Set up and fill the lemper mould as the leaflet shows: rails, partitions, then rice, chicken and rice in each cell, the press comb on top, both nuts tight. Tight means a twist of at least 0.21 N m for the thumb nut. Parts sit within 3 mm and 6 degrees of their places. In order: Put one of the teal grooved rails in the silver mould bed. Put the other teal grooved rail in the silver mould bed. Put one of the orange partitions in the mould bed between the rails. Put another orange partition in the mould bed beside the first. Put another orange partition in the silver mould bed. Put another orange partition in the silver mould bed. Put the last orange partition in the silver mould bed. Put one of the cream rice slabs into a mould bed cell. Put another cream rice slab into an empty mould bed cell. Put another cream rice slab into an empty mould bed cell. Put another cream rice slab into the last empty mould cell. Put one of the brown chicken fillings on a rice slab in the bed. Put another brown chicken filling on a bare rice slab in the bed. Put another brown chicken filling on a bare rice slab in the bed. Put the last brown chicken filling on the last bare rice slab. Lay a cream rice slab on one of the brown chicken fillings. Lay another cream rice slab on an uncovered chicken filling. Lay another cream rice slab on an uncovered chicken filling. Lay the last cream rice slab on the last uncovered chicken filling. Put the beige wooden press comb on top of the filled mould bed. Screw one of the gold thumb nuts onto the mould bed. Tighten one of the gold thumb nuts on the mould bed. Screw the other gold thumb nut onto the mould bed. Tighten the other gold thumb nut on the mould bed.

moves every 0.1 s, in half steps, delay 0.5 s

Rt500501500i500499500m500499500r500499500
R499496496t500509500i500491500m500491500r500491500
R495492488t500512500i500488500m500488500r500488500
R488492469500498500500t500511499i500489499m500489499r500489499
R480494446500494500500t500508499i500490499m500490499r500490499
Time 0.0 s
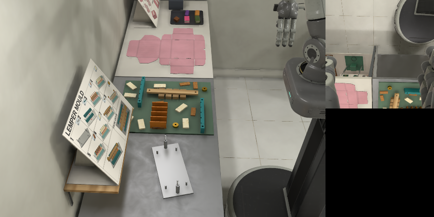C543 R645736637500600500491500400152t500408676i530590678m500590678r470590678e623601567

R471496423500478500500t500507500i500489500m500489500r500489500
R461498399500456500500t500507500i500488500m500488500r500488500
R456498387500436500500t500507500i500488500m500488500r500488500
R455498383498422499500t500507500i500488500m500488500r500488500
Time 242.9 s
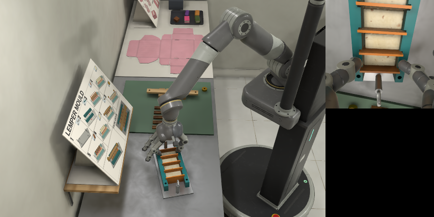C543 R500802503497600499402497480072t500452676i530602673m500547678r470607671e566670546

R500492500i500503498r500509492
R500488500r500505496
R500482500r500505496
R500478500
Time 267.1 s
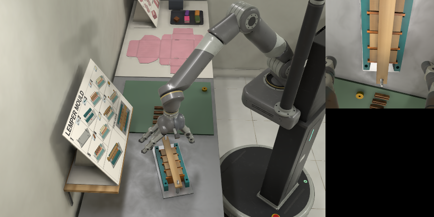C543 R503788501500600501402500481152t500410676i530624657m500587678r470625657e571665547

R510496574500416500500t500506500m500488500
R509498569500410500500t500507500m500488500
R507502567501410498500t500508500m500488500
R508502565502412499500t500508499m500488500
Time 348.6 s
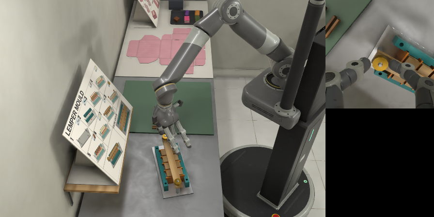C543 R496796520500600500577500436032t500471676i530625657m500527678r470622659e559672573

hold
hold
R502500501500508500500m500499500r500503498
R502500501500544500500t500505500m500495500e518472459
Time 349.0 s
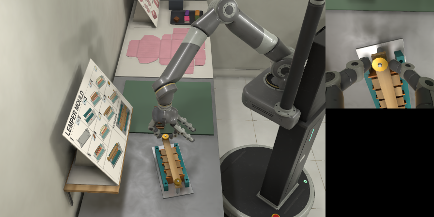C543 R497796520500600501600500508032t500471676i530625657m500527678r470622659e555677582

R502500501500584500500e526462441
R499496498502602501500t500501500m500499500
R499498502500606500500t500502499i500498502m500496498r500499501
R499500502500604500500t500505498i500494505m500491497r500493506
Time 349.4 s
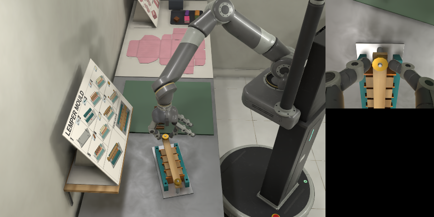C543 R496796520500600500599500515032t500471676i530625657m500527678r470622659e555678583

R500500500500604500500t500507498i500493506m500487496
R500498500502604501500i500492506r500492506
R499498502502604501500t500506498i500492506r500492506
R499498502500604500500i500492506r500492506
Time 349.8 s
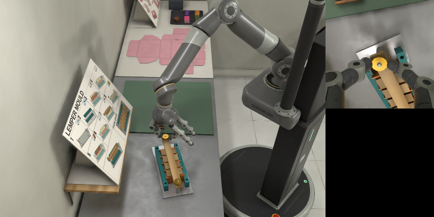C543 R496796519500600500589500454027t500474676i530625657m500524678r470624657e559672573

R499498502500606500500t500506498i500492505r500492505
R501500502500608500500i500492505r500492505
R500500500500608500500i500492505r500492505
R500498500500608500500i500492505r500492505
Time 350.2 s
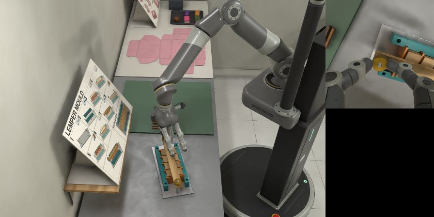C543 R497796519500600500528500404024t500475675i530617663m500522677r470617663e562669567

R499498502500608500500i500492505r500492505
R502498501502608501500i500492504r500494503
R502498501502608501500
R500500500500610500500
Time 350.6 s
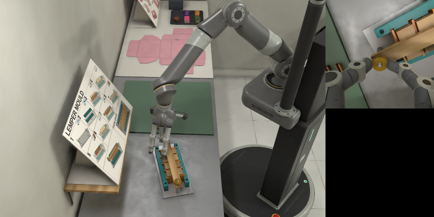C543 R496796519500600500440500420023t500475675i530606670m500522677r470606671e564668561

R500500500500610500500i500497501r500497501
R500498500500608500500
R500498500499610502500
R500498500501612502500
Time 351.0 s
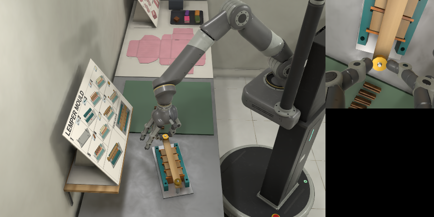C543 R496796520500600500402500480023t500475675i530598675m500522677r470598675e567666554

R500498500502614501500
R500500500500614500500
R500498500500614500500
R500498500500614500500
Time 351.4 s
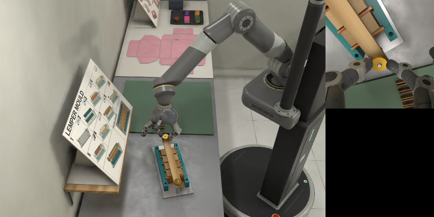C543 R496796520500600500420501560023t500475675i530595676m500522677r470595676e570666547

R500500500500614500500
R500500500502614501500
R499498502502614501500
R499498502502614501500
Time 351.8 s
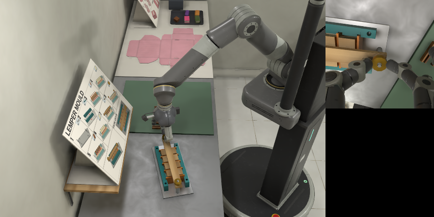C543 R497796520500600500495500600023t500475675i530594676m500521677r470595676e573667539

R500498500500580500500
R498500499500532500500
R499500502
hold
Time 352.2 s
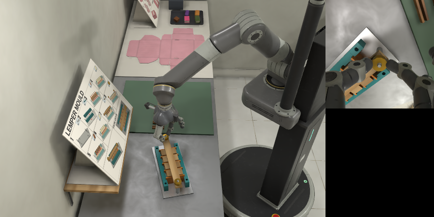C543 R497796519500600500574500568023t500475675i530594676m500522678r470595676e576669530

R499498502500496500500
R499498502500464500500t500502500m500495499
R500500500500418500500t500499500m500501500
R500500500500392500500t500498500m500502500
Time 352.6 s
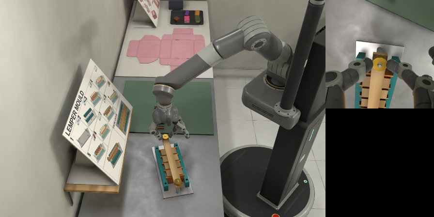C543 R497796519500600500597500526023t500476675i530594676m500522678r470595676e577670526

R500500500500384500500t500497500m500503500
R502500501500384500500
R502498501500386500500
R500498500498386499500i500502499m500501500r500502499
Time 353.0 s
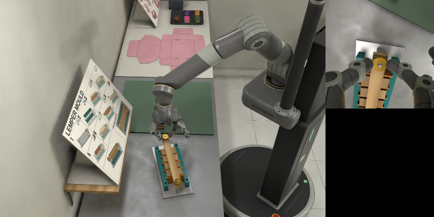C543 R497796519500600500589500545024t500475675i530594676m500522678r470595676e576669529

R500500500498386499500i500514493m500501500r500513493
R500500500500386500500t500499500i500518490r500516491
R502500501500386500500i500514492r500514492
R502500501501388498500i500511493r500511493
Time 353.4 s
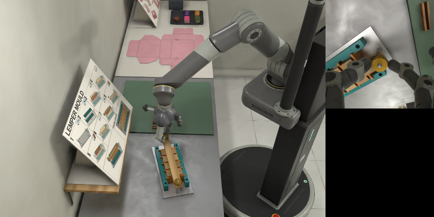C543 R496796520500600501512499599030t500472675i530594676m500525678r470595676e573667538

R499500502501390498500i500511493r500511492
R500498500498390499500i500511492r500511492
R500498500498392499500i500508493r500509493
R502500501500392500500i500505496m500501500
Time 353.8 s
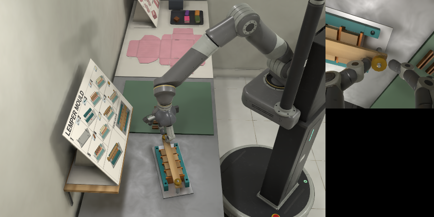C543 R496796519499600500439499579031t500472675i530608669m500526678r470607670e570666546

R500502500500392500500t500499500i500503497r500502498e489504524
R500500500500392500500
R500500500500392500500r500501499
R501500502501392498500
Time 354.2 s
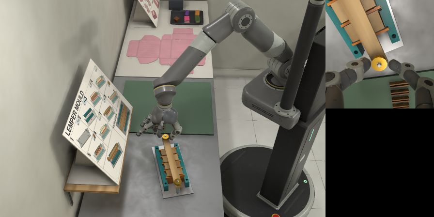C543 R496796520500600500400500496032t500471675i530621660m500526678r470622659e567666554

R499500502501392498500
R500500500500392500500
R500500500500394500500
R502500501500396500500
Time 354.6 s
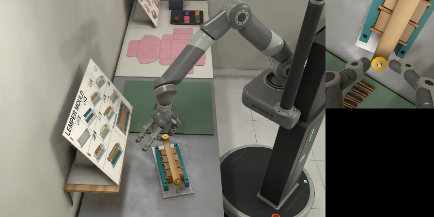C543 R496796519499600500436500423033t500471676i530624657m500527678r470624658e565667560

R500500500500396500500
R500500500500396500500
R500500500500396500500
R500500500500398500500
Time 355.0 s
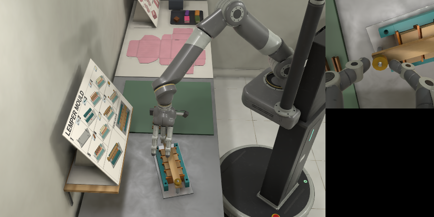C543 R496796520500600500504500400033t500471676i530624657m500527678r470624657e562669567

R500500500500398500500
R502500501501396498500e477534551
R500500500500416500500e473544563
R497500503498460499500
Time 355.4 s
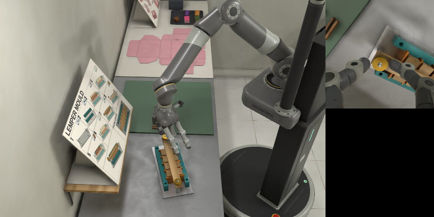C543 R496796520500600500575500434033t500471676i530624657m500527678r470624657e559672573

R500498500500490500500
hold
hold
R500502500500544500500t500504500m500495500
